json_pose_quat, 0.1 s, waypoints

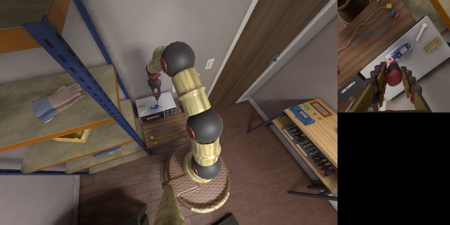R 652 90 213, -1 0 -100, 61 80 -1, 30. Base. Camera 43 173 1003, 46 -15 -88, -30 -95 0
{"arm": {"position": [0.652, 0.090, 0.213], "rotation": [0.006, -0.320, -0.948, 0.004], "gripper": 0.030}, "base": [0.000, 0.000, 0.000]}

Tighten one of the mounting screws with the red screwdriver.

{"arm": {"position": [0.654, 0.088, 0.209], "rotation": [0.007, -0.323, -0.946, 0.002], "gripper": 0.020}, "base": [0.001, 0.000, 0.000]}
